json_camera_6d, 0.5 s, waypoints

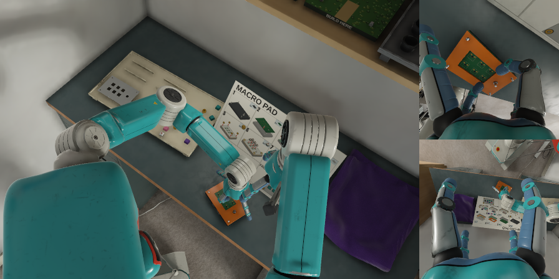R 136 98 736, -4 48 88, -26 -85 46, 126, tips 0 -73 123, 72 0 123, 0 72 123, -72 0 123. L 80 189 1260, -4 47 88, 85 -45 28, 33, tips 0 23 111, 96 0 109, 0 -23 111, -93 0 112. Base. Camera 1245, 4 -48 -88
{"right": {"position": [0.136, 0.098, 0.736], "rotation": [-0.966, 0.204, -0.160, -0.256, -0.853, 0.456], "gripper": 0.126, "thumb": [0.000, -0.073, 0.123], "index": [0.072, 0.000, 0.123], "middle": [0.000, 0.072, 0.123], "ring": [-0.072, 0.000, 0.123]}, "left": {"position": [0.080, 0.189, 1.260], "rotation": [-0.527, -0.760, 0.381, 0.849, -0.451, 0.275], "gripper": 0.033, "thumb": [0.000, 0.023, 0.111], "index": [0.096, 0.000, 0.109], "middle": [0.000, -0.023, 0.111], "ring": [-0.093, 0.000, 0.112]}, "base": [0.000, 0.000, 0.000]}

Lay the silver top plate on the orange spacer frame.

{"right": {"position": [0.136, 0.098, 0.736], "rotation": [-0.966, 0.205, -0.159, -0.256, -0.853, 0.456], "gripper": 0.126, "thumb": [0.000, -0.073, 0.123], "index": [0.072, 0.000, 0.123], "middle": [0.000, 0.072, 0.123], "ring": [-0.072, 0.000, 0.123]}, "left": {"position": [0.064, 0.197, 1.253], "rotation": [-0.527, -0.756, 0.387, 0.849, -0.449, 0.279], "gripper": 0.033, "thumb": [0.000, 0.023, 0.112], "index": [0.095, 0.000, 0.109], "middle": [0.000, -0.023, 0.111], "ring": [-0.096, 0.000, 0.109]}, "base": [0.000, 0.000, 0.000]}
